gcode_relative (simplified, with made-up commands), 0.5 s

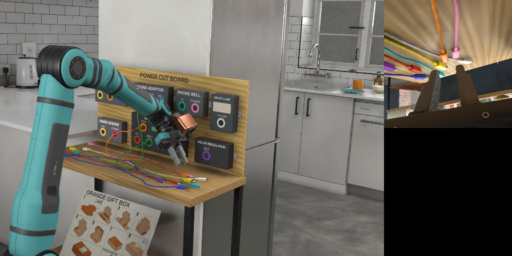R 674 32 55, -7 -70 -71, 99 -10 0, 24. Camera -525 -1259 545, 68 70 -20, 72 -69 4

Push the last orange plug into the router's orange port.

G91 G1 X-4.6 Y-18.8 Z-29.1 A0.1 B0.0 C-1.7 S24.2
